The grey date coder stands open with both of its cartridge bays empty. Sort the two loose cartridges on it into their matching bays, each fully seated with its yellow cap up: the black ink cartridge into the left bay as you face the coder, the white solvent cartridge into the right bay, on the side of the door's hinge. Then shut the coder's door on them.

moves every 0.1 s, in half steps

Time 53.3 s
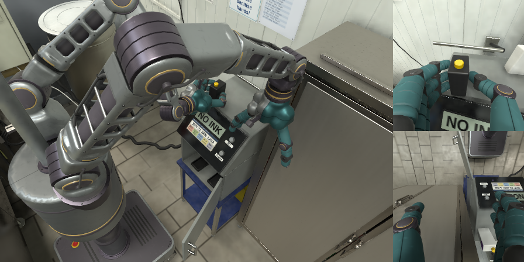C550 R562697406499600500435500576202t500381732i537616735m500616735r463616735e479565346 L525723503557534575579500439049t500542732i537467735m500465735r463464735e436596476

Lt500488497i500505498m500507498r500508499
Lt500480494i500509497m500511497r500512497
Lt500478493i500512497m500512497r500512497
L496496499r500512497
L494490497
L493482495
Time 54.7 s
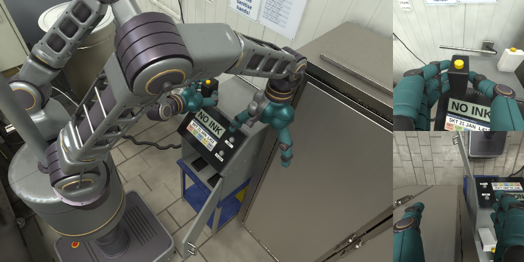C550 R563697406499600500435499576202t500381732i537616735m500616735r463616735e479565346 L513711491557534575579500439044t500540731i537468734m500467734r463466734e429585470

L452520441504490501500
L456534437504488501500
L459552432502486500500e569564451
L459564428500486500500
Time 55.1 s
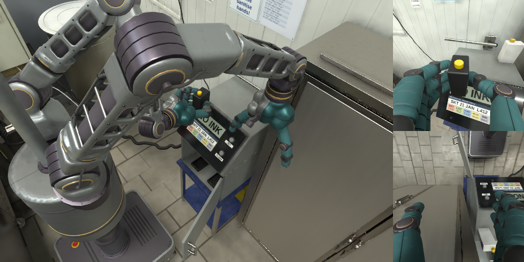C550 R563697406499600500435500576202t500381732i537616735m500616735r463616735e479565346 L504719477551534579584501445044t500540731i537468734m500467734r463466734e439592460

L459572428500486500500
L460572426500486502500
L460574426500484502500e560578415
L461574428500486502500e548568398
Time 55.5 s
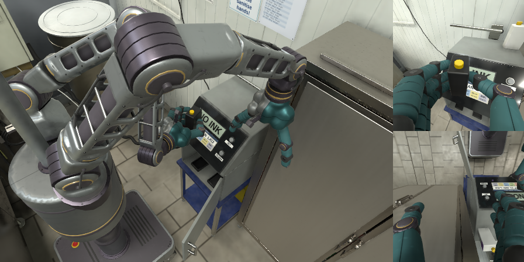C550 R563697406499600500435500576202t500381732i537616735m500616735r463616735e478565346 L495735462542534584589501455044t500540731i537468734m500467734r463466734e453609445

L461576430500488502500e541572409
L458578436498490502500e532568416
L459580446496492501500e522562412
L462584452496494501500e520566430
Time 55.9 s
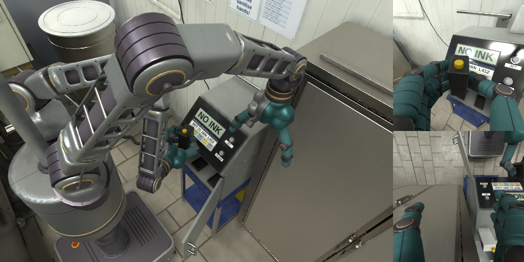C550 R563697406499600500435500576202t500381732i537616735m500616735r463616735e478565346 L488750450535534587592502462044t500540731i537468734m500467734r463466734e461624423

L461590460
L462592470494500503500
L461596476494504503500
L464596481494504501500
